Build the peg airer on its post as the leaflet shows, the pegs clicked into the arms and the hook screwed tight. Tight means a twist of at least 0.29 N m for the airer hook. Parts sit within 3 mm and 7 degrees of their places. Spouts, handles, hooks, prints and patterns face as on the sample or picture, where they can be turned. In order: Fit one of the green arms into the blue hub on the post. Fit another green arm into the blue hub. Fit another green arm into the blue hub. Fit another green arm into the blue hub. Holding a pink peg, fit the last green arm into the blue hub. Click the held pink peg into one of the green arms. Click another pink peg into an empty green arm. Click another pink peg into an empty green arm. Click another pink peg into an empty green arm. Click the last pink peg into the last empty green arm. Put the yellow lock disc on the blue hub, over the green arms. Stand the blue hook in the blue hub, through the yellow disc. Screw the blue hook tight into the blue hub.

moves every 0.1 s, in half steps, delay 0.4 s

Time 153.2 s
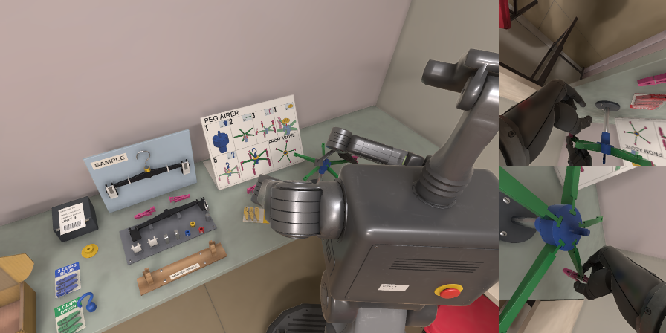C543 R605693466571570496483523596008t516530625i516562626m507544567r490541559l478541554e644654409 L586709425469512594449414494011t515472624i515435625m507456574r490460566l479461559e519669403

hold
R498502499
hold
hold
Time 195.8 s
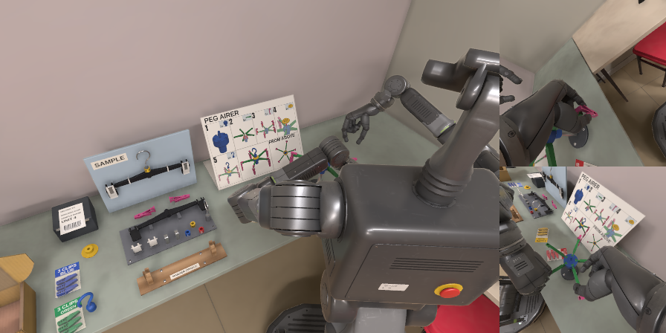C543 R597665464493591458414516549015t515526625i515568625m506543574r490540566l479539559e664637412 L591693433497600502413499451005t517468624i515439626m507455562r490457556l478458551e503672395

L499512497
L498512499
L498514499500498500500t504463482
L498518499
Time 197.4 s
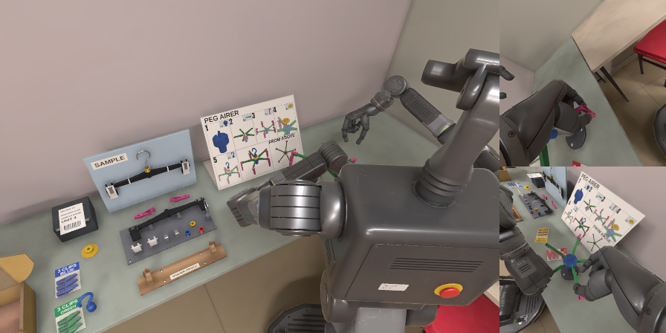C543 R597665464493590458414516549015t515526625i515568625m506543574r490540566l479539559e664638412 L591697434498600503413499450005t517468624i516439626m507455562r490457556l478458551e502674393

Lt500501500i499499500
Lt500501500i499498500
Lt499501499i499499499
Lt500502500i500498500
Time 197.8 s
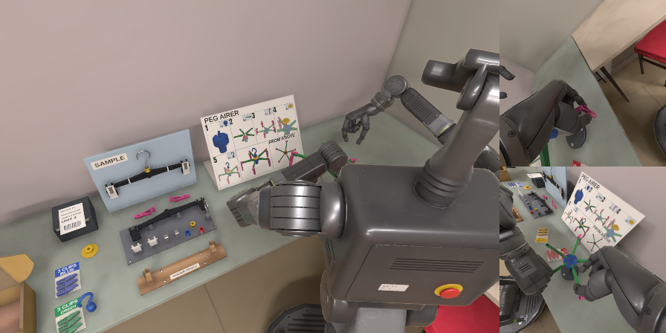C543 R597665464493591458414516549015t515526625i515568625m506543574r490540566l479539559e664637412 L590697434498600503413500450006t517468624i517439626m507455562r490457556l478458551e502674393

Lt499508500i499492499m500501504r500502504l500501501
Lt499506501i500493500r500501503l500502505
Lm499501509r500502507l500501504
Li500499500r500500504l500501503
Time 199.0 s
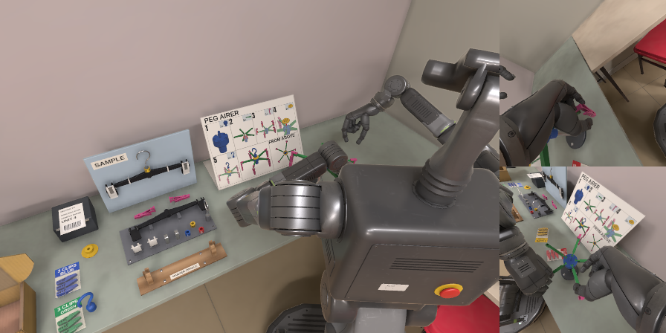C543 R597665464493591458414516549015t515526625i515568625m506543574r490540566l479539559e664637412 L590697434498600503413500450019t515477624i515429625m506457573r490459564l478460557e502674393

L468426495500496500500t500497500i500503500m500500499r499500500l501501500
L446432497500486500500t501491498i501508498m500500498r500500498l500500499
L429442496498476499500t499504501i499496501m500500501r500500501l500500501
L415450495498468499500
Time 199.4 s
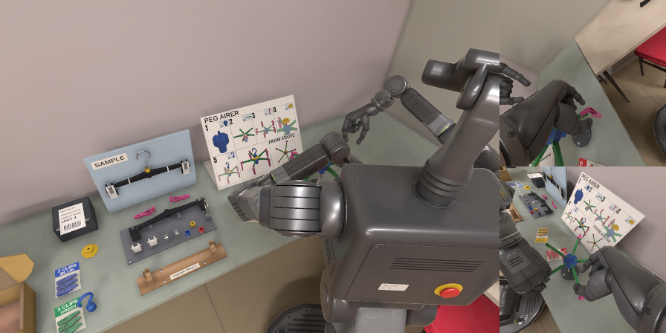C543 R597665464493591458414516549015t515526625i515568625m506543574r490540566l479539559e664637412 L590688433498600503413500450019t515476624i515430625m507456575r490460566l478460559e503671396

L408458495500466500500t499506501
L402464494500466500500
L396468495500466500500
L392472495500468500500
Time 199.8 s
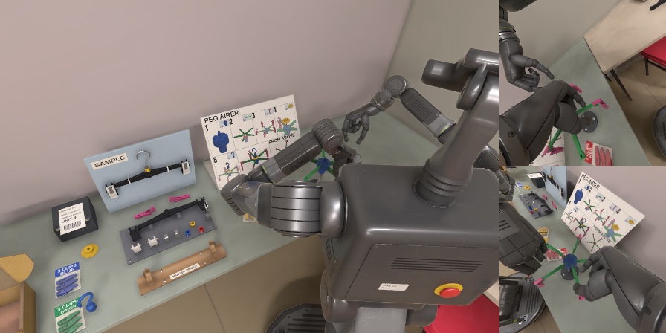C543 R597665464493591458414516549015t515526625i515568625m506543574r490540566l479539559e664637412 L581675433498600503417500444008t516469623i516436624m507456573r490460565l479461559e498667398

L387476495501470503500
L386480494501472503500
L387482495501472503500
L387484495501474503500
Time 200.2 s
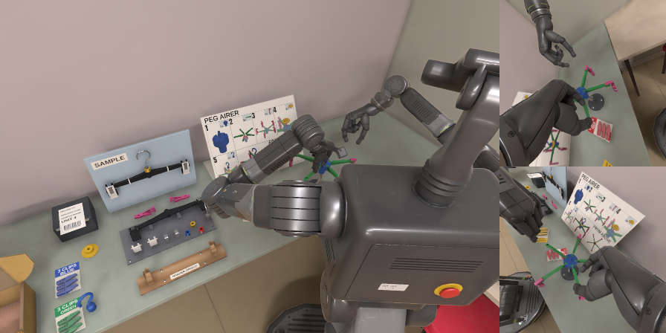C543 R597665464493591458414516549015t515526625i515568625m506543574r490540566l479539559e664638412 L560667432498600502435501424016t515475624i515431625m507456574r490460566l479461560e485663393

L386486494500474504500
L384490493500474504500e428448409
L386492494500474504500e433442404
L386494494500476504500e447440404
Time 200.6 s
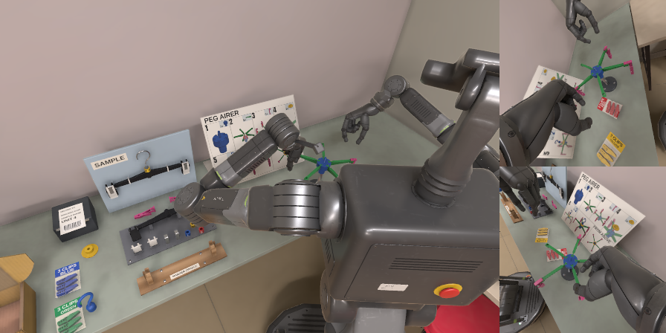C543 R597665464493591458414516549015t515526625i515568625m506543574r490540566l479539559e664638412 L537664431497600503451501413016t515475624i515431625m507456574r490460566l479461560e469658381

L385494496500476504500e462456406
L386496497500476504500e484496419
L385498496500476504500
L383502495501476505500
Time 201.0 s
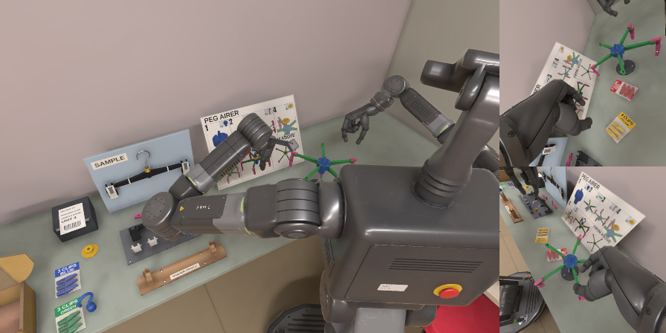C543 R597665464493591458414516549015t515526625i515568625m506543574r490540566l479539559e664638412 L514662429494600502467500406016t515475624i515431625m507456574r490460566l479461560e454647363

L381504494500476507500
L384506493500476507500
L384506493498476508500
L385508496498474508500
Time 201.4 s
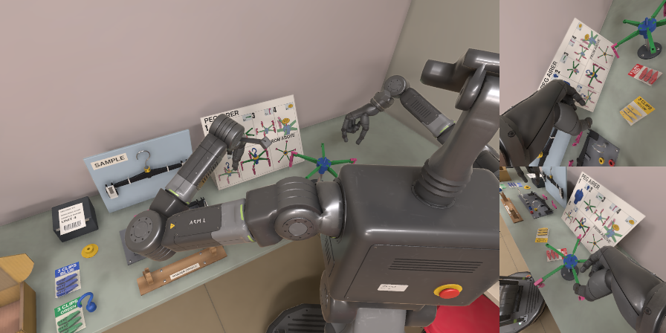C543 R597665464493591458414516549015t515526625i515568625m506543574r490540566l479539559e664637412 L491662429492600500482499402016t515475624i515431625m507456574r490460566l479461560e451644347

L385510496498474508500
L387514495499474509500
L386516494499474509500
L389518496499474509500
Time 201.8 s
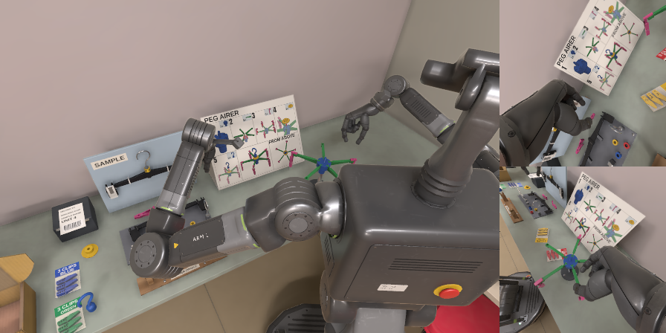C543 R597665464493591458414516549015t515526625i515568625m506543574r490540566l479539559e664637412 L468663427488599499498498400016t515475624i515431625m507456574r490460566l479461560e454651338

L389520496498474511500
L394524496499474513500
L396528495499472513500e496490500
L403532497499470513500
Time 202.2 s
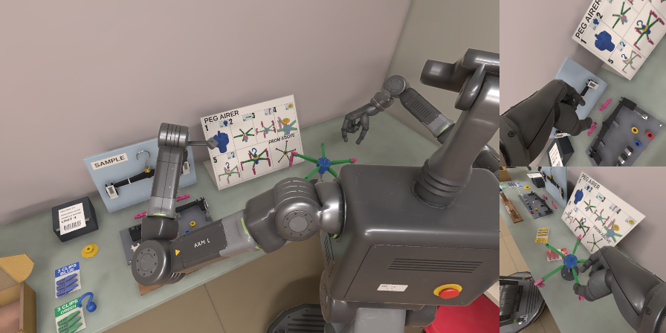C543 R597665464493591458414516549015t515526625i515568625m506543574r490540566l479539559e664637412 L445666426484599495515498401016t515475624i515431625m507456574r490460566l479461560e455653336

L407538497497470512500
L414546496497474512500
L430550497498480511500
L453554498
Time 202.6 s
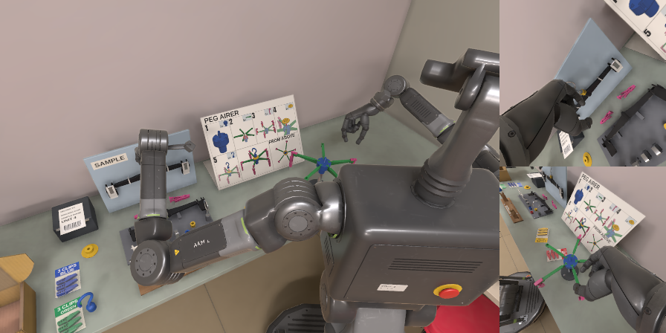C543 R597665464493591458414516549015t515526625i515568625m506543574r490540566l479539559e664637412 L424672425478597491533498406016t515475624i515431625m507456574r490460566l479461560e455653335

L475544499
L491524499
hold
L503498499
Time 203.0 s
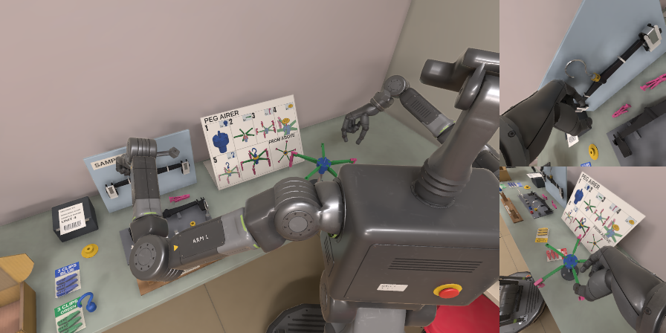C543 R597665464493591458414516549015t515526625i515568625m506543574r490540566l479539559e664637412 L407681424474595485548499412016t515475624i515431625m507456574r490460566l479461560e454652337

hold
hold
L507498488505504496500
L515504474510506490500
L526528451514508483500
